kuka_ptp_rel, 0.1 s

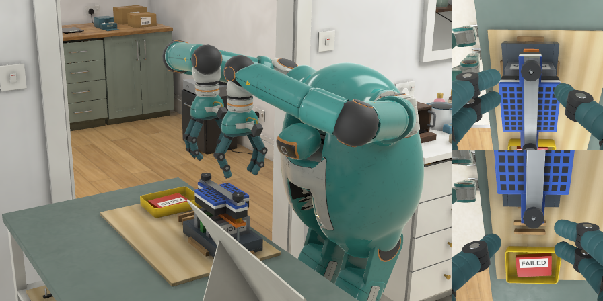R joints 108 44 -67 101 106 -98 78, 405 -37 233, 0 0 -100, 100 6 0, 49, tips 0 -34 145, 12 32 147, -12 33 147. L joints 100 57 -60 107 105 -102 -108, 410 124 234, -1 0 -100, 100 -5 -1, 49, tips 0 34 145, 12 -33 147, -12 -33 147. Torso joints 477. Base. Camera 1219 1401 797, -49 -81 -32, -86 52 0

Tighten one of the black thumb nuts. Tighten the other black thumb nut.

R: PTP_REL {A1 1.27, A2 2.15, A3 1.40, A4 1.35, A5 2.18, A6 -1.50, A7 0.40}
R: GRIP(49.8)
L: PTP_REL {A1 2.53, A2 2.78, A3 -0.51, A4 1.14, A5 2.89, A6 -0.34, A7 -0.37}
L: GRIP(49.7)
